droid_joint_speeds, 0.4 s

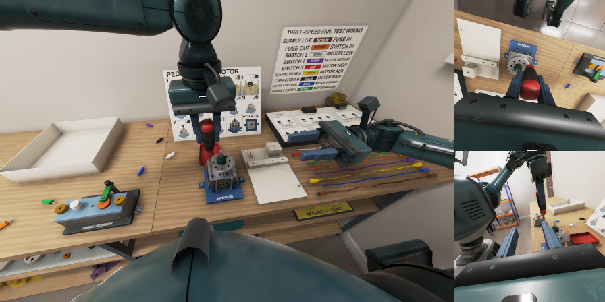R joints 90 92 -106 119 -1 63 -105, 325 -215 241, 0 100 0, 100 0 0, 48. L joints 124 12 -101 97 122 -83 80, 380 -15 253, 0 0 -100, 0 100 0, 29. Torso joints 383. Base. Head -10 45. Camera 109 -13 473, 70 -12 -71, -17 -99 0

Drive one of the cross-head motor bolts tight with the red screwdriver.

[0.00, 0.00, 0.00, 0.00, 0.00, 0.00, 0.00, 0.56, -0.25, 0.05, 0.29, 0.03, -0.24, -0.24, -2.00, 1.00, -0.001, 0.000, 0.000, 0.000, 0.00, 0.00]
